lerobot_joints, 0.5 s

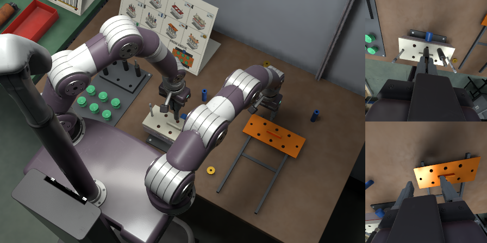R joints 7 69 17 55 0 40 -8, 565 -254 103, 0 0 -100, 1 -100 0, 70. L joints -31 30 31 98 -1 22 32, 376 -1 204, 0 1 -100, 0 -100 -1, 9. Torso joints 918. Base. Camera -250 -457 1573, 38 26 -89, 52 -86 -3
{"right_j1.pos": 7.3, "right_j2.pos": 69.0, "right_j3.pos": 16.9, "right_j4.pos": 54.6, "right_j5.pos": 0.1, "right_j6.pos": 39.7, "right_j7.pos": -8.1, "right_grip.pos": 74, "left_j1.pos": -31.1, "left_j2.pos": 30.0, "left_j3.pos": 30.5, "left_j4.pos": 97.8, "left_j5.pos": -0.5, "left_j6.pos": 22.0, "left_j7.pos": 31.8, "left_grip.pos": 9, "t1.pos": 918.3, "forward.pos": 0.0, "left.pos": 0.0, "turn_left.pos": 0.0}

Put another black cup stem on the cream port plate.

{"right_j1.pos": 7.3, "right_j2.pos": 69.0, "right_j3.pos": 16.9, "right_j4.pos": 54.6, "right_j5.pos": 0.2, "right_j6.pos": 39.7, "right_j7.pos": -8.1, "right_grip.pos": 74, "left_j1.pos": -31.7, "left_j2.pos": 30.4, "left_j3.pos": 30.5, "left_j4.pos": 97.4, "left_j5.pos": 0.4, "left_j6.pos": 21.8, "left_j7.pos": 31.6, "left_grip.pos": 0, "t1.pos": 918.3, "forward.pos": -0.2, "left.pos": 0.1, "turn_left.pos": 0.0}
